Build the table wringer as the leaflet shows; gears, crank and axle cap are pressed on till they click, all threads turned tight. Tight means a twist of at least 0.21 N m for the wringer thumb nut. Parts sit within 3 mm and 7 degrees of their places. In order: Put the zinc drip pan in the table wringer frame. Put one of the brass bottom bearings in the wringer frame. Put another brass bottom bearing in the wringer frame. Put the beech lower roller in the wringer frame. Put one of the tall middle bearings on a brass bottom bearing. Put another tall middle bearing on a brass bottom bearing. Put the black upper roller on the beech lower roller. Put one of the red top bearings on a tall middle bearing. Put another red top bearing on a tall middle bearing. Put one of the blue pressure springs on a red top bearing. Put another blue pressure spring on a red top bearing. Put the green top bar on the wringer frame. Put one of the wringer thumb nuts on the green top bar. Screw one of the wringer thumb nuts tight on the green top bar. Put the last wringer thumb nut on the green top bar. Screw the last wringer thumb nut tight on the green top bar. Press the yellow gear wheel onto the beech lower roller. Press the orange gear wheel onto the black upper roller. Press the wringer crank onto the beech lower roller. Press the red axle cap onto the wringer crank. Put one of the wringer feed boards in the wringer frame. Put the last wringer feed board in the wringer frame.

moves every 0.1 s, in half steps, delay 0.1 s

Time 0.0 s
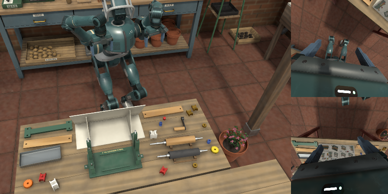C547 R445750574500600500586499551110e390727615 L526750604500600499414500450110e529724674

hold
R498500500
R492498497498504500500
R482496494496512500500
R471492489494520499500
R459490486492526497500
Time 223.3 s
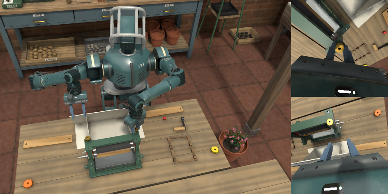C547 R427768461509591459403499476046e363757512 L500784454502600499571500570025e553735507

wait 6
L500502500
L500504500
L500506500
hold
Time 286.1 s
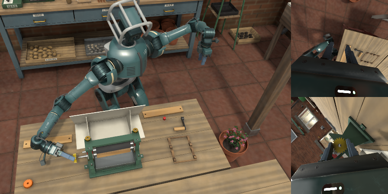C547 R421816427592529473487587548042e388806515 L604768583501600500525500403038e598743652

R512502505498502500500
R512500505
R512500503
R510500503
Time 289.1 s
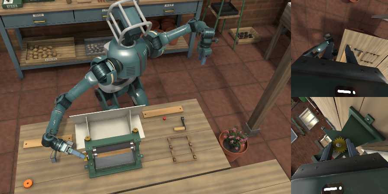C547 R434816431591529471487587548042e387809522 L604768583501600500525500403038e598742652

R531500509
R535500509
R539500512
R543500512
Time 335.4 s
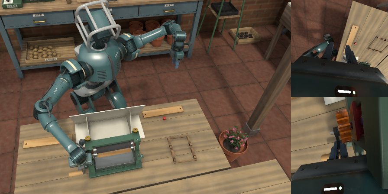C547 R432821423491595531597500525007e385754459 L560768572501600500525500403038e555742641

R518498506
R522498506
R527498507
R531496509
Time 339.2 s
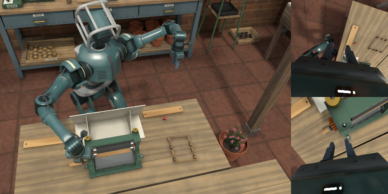C547 R438792416504597526600498493033e388745460 L560768572501600500525500403038e555742641

R589438541495570491500
R603458558499566490500
R610474571501560490500e505478507
R609482577501556488500e511474507
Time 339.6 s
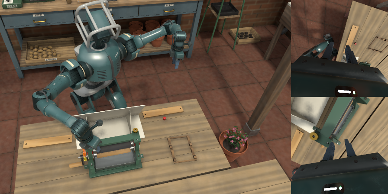C547 R455778424519597515584492446033e387739462 L560768572501600500525500403038e555742641

R607482579501554488500
R602482584503550488500
R598484590503544490500
R591488595505538490500e539462512
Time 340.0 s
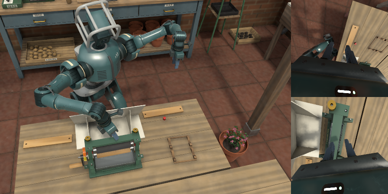C547 R478774440531595505556486418033e391734464 L560768572501600500525500403038e555742641

R587488599505534490500
R581488602505530490500
R578490606505526490500
R576490608505524490500
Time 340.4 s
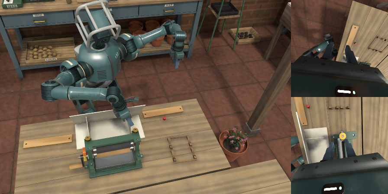C547 R497772461538593499533486407033e400726466 L560768572501600500525500403038e555742641

R576490608505524490500e565454536
R574490608505524490500e570450545
R574494608505524490500e575454551
R574508608505524490500e579462556
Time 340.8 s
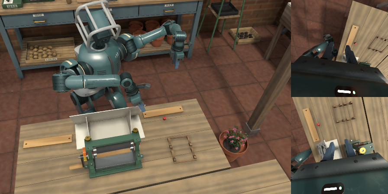C547 R513770484543590495515487402033e414716474 L560768572501600500525500403038e555742641

R571528603507524491500e581470560
R561554594507524491500
R551580581507522491500
R536602564505518490500
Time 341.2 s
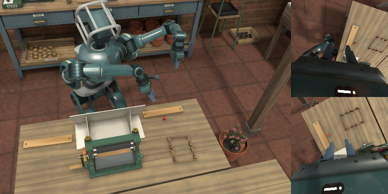C547 R527776506548587490497490401033e432710486 L560768572501600500525500403038e555742641

R525616551505516490500
R520622544505516490500
R518624542507516493500e578536546
R518624540507516493500e576576505
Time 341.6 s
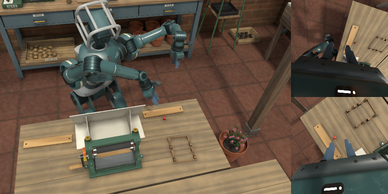C547 R534799518552584486485494401033e447711499 L560768572501600500525500403038e555742641

R521618534505514492500e569610470
R528602523503510494500e554624457
R533582511502506496500e538618459
R530562503502504498500e523596470
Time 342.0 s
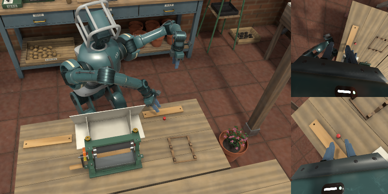C547 R538823525554582485475498403033e462731496 L560768572501600500525500403038e555742641

R522542496500502498500e512568481
hold
R502504498
R500498498
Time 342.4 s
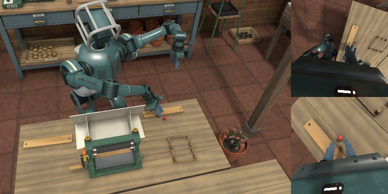C547 R543833525555582484474499404033e466746492 L560768572501600500525500403038e555742641

hold
R504504498
R515518495
R523530492e506540497
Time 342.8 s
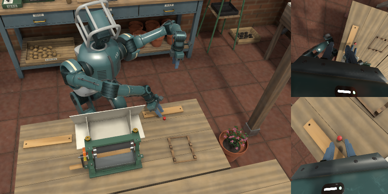C547 R543833525555582484474499404033e466747492 L560768572501600500525500403038e555742641

R523534492e505550492
R521530492e504542496
R519526494e504534500
R514520497e506532503
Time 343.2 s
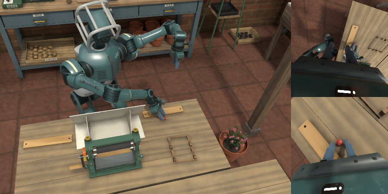C547 R548839523555582484474499404033e467755491 L560768572501600500525500403038e555742641

R508510499
hold
hold
R498502500500500500467
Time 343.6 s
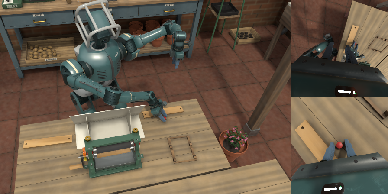C547 R550842523555582484474499404033e468759491 L560768572501600500525500403038e555742641

hold
R500500500
hold
hold
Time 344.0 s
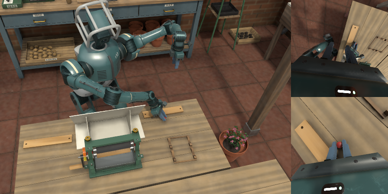C547 R550842523555582484474499404018e468759491 L560768572501600500525500403038e555742641

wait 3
R500478500
R500450500
R500418498
R500396500
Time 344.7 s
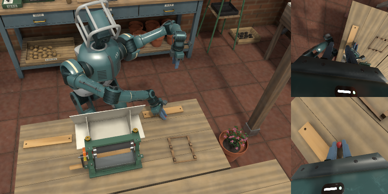C547 R550837523555582484474499404018e467756491 L560768572501600500525500403038e555742641

R500380500e476424494
R500372500
R500368500
R500370500
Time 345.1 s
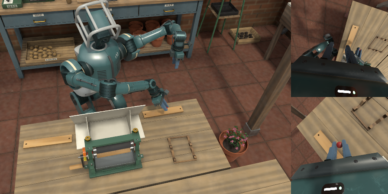C547 R550813523555582484474499404018e462742489 L560768572501600500525500403038e555742641

R500370498
R498370498500502498500
R487374489506506497500
R472382477515512495500e451454483
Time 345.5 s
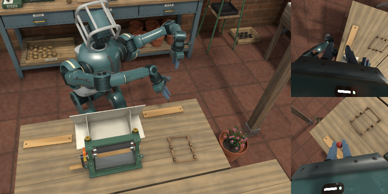C547 R549786523555582484473499404018e457730489 L560768572501600500525500403038e555742641

R446404457525522494500
R423432440535532491500
R409466427543538488500
R403490422546542486500
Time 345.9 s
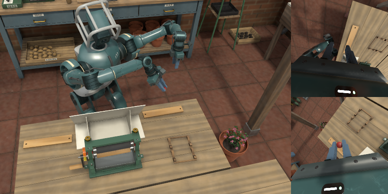C547 R539765514557581489459516410018e442723481 L560768572501600500525500403038e555742641

R399502420547542488500
R399504420547542488500e365538439
R399506420547542488500e362546453
R401504420547542488500e360550469
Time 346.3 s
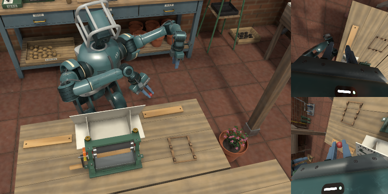C547 R518763498563577498439548437018e416729466 L560768572501600500525500403038e555742641

R401504420548542486500
R401504420548542486500
R401502420547542488500
R401500418547542488500
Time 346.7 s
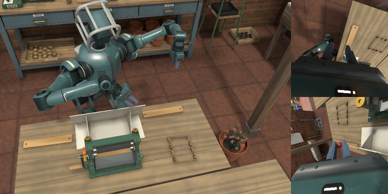C547 R497764481571570503432570478018e386741462 L560768572501600500525500403038e555742641

R401500418545542488500
R400500416545542488500
R400502416545542488500
R402502416548542486500
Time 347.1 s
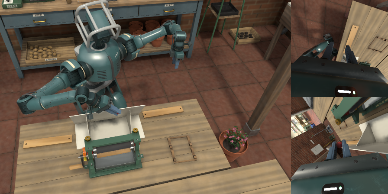C547 R476764464578562502439576523018e362755469 L560768572501600500525500403038e555742641

R402500416548542486500
R402500416545540488500
R407500421541538488500
R416502428539536490500e471526535
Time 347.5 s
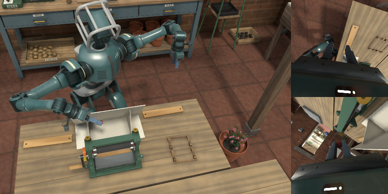C547 R455764446584554498459566564018e347764480 L560768572501600500525500403038e555742641

R435502444531528493500e484522523
R457500464521518494500e489510513
R480500482e495504508
R495502493502504500500
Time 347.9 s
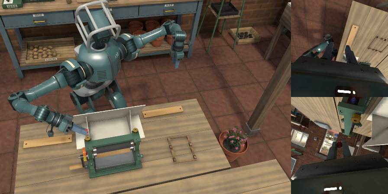C547 R441764434586550492478551584018e343768485 L560768572501600500525500403038e555742641

hold
hold
hold
hold
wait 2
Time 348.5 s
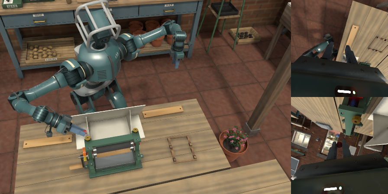C547 R440764433586550491480550584018e343768485 L560768572501600500525500403038e555742641

hold
B499498500
B495492500
R500502500 B490483501
B485475501
B483471501
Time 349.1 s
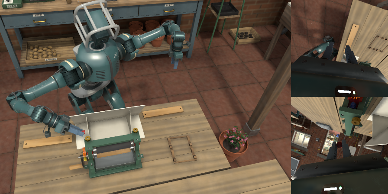C547 R437764432586550491480550584018e339768484 L557768571500600500525500403038e551742640

R498500500 B482470500
B483472500
B486478500
B492486500
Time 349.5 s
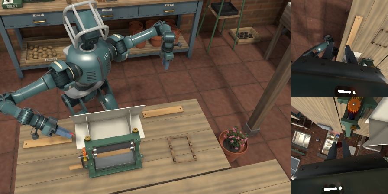C547 R423764429586550491480550584018e325768481 L543768568501600500525500403038e537742637

hold
hold
hold
hold
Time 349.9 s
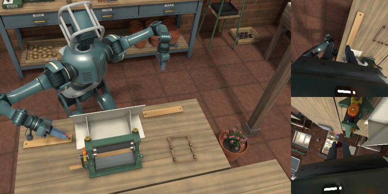C547 R419764428586550491480550584018e321768480 L539768567501600500525500403038e533742636

hold
hold
R500502500
R496518500
